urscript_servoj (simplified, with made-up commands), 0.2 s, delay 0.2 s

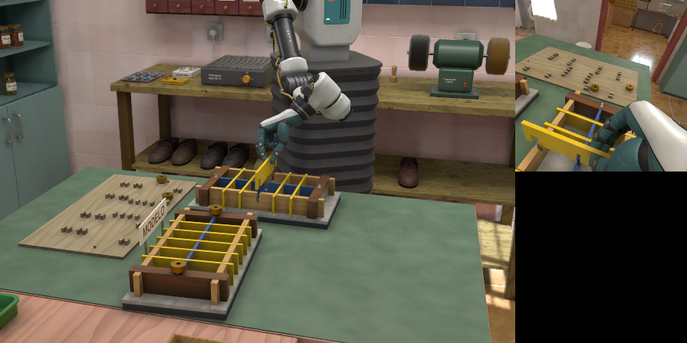R joints 30 -2 70 -49 -99 123, 525 -354 121, 36 -26 -90, -52 -86 4, 0, tips 15 38 123, 23 54 125, 8 53 125, -9 38 58, -21 40 53. Torso joints 441. Base. Camera 2013 -785 640, -91 25 -34, 26 97 0
servoj([0.5170, -0.0399, 1.2226, -0.8514, -1.7204, 2.1393])
rq_move(254)
set_thumb([0.015, 0.038, 0.123])
set_index([0.023, 0.054, 0.125])
set_middle([0.008, 0.053, 0.125])
set_ring([-0.009, 0.038, 0.058])
set_little([-0.021, 0.040, 0.053])
set_torso([0.441])
set_base([0.000, 0.000, 0.0000])

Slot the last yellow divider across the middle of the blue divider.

servoj([0.5161, -0.0482, 1.1649, -0.8986, -1.6980, 2.1634])
rq_move(255)
set_thumb([0.018, 0.061, 0.114])
set_index([0.021, 0.043, 0.121])
set_middle([0.005, 0.043, 0.119])
set_ring([-0.010, 0.038, 0.058])
